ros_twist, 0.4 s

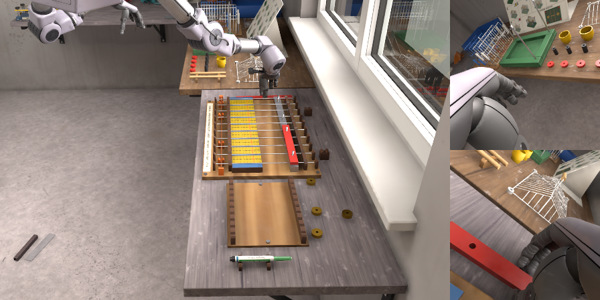R 608 -258 0, 1 0 -100, 75 66 1, 30, tips 16 24 124, 22 69 126, 5 70 125, -11 40 66, -27 38 59. L 487 386 190, 0 0 -100, -100 0 0, 96, tips 15 12 123, 26 -105 124, 5 -106 125, -16 -106 122, -40 -102 103. Base. Camera -720 -1145 743, 65 54 -53, 63 -78 -1

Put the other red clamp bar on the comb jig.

right_twist: {linear: {x: 0.000, y: 0.000, z: -0.001}, angular: {x: 0.00, y: 0.00, z: 0.00}}
right_gripper: {position: 0.009}
right_thumb: {thumb_x: -0.001, thumb_y: 0.013, thumb_z: 0.000}
right_index: {index_x: -0.004, index_y: -0.018, index_z: 0.000}
right_middle: {middle_x: 0.000, middle_y: -0.014, middle_z: 0.000}
right_ring: {ring_x: 0.000, ring_y: 0.000, ring_z: 0.000}
right_little: {little_x: 0.000, little_y: 0.000, little_z: 0.000}
left_twist: {linear: {x: 0.000, y: 0.000, z: 0.000}, angular: {x: 0.00, y: 0.00, z: 0.00}}
left_gripper: {position: 0.096}
left_thumb: {thumb_x: 0.000, thumb_y: 0.000, thumb_z: 0.000}
left_index: {index_x: 0.000, index_y: 0.000, index_z: 0.000}
left_middle: {middle_x: 0.000, middle_y: 0.000, middle_z: 0.000}
left_ring: {ring_x: 0.000, ring_y: 0.000, ring_z: 0.000}
left_little: {little_x: 0.000, little_y: 0.000, little_z: 0.000}
cmd_vel: {linear: {x: 0.000, y: 0.000}, angular: {z: 0.000}}
